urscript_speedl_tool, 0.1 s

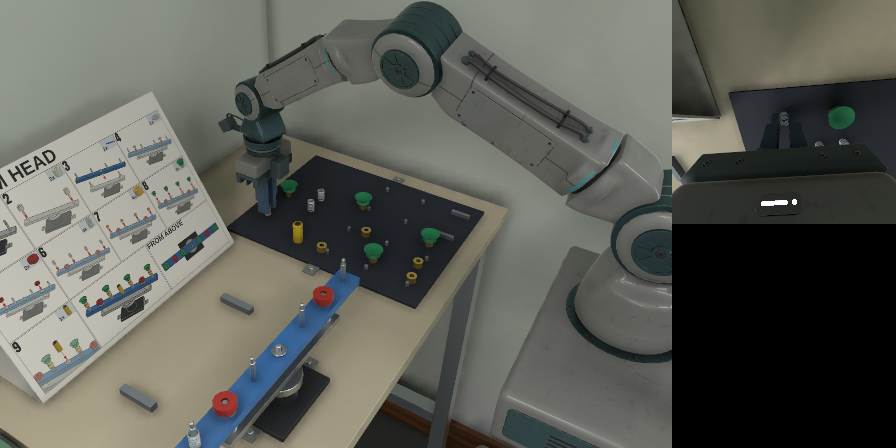R -118 714 1001, 1 100 0, 51 0 86, 12. Base. Camera 738, 1 60 80, 100 -2 0

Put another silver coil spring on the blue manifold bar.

speedl(in_tool([-0.112, -0.156, -0.065, 0.00, 0.00, 0.00]), a=5)
rq_move(254)
set_base([0.000, 0.000, 0.00])
